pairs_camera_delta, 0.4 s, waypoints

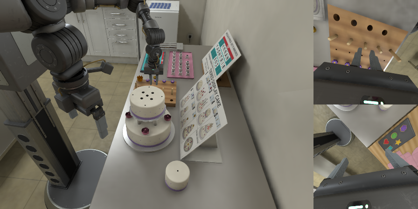R -182 48 498, 0 75 66, 82 38 -43, 110. L -17 -134 1159, 0 75 67, -100 -4 4, 24. Base. Camera 1579, 0 -75 -66

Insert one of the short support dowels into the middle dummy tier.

R: position x=+0 y=+0 z=+0 | L: position x=+0 y=+24 z=+23 rotation rx=+0.0 ry=+0.1 rz=-0.3 | base forward=+0 left=+0 turn_left=+0.0
